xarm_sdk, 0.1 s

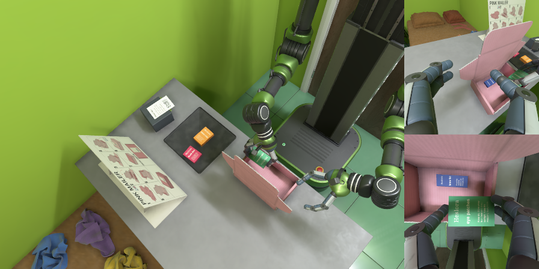R 555 -62 118, 29 -1 -96, 13 -99 5, 77, tips 0 -49 145, 12 43 146, -12 47 146. L 601 167 252, 73 -51 -47, -57 -82 0, 68, tips 0 44 145, 12 -42 147, -12 -42 147. Base. Camera 948 182 1304, -24 -37 -90, -68 72 -12
right.set_servo_cartesian([554.9, -62.0, 117.6, 176.9, -16.6, 8.2])
right.set_gripper_position(521)
right.move_thumb(0.0, -49.4, 144.9)
right.move_index(11.5, 42.7, 146.3)
right.move_middle(-11.5, 47.2, 146.3)
left.set_servo_cartesian([601.2, 167.5, 252.4, 179.8, -62.1, -34.6])
left.set_gripper_position(461)
left.move_thumb(0.0, 43.5, 145.3)
left.move_index(11.5, -41.9, 146.8)
left.move_middle(-11.5, -42.1, 146.8)
base.move(0.0, 0.0, 0.0)

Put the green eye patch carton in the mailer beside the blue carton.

right.set_servo_cartesian([557.1, -2.3, 112.6, 177.3, -16.8, 8.1])
right.set_gripper_position(420)
right.move_thumb(0.0, -43.4, 145.1)
right.move_index(11.5, 42.4, 146.3)
right.move_middle(-11.5, 39.4, 146.2)
left.set_servo_cartesian([601.1, 167.4, 252.4, 179.7, -62.1, -34.6])
left.move_thumb(0.0, 43.8, 145.3)
left.move_index(11.5, -41.5, 146.8)
left.move_middle(-11.5, -41.7, 146.8)
base.move(-0.1, 0.0, 0.0)
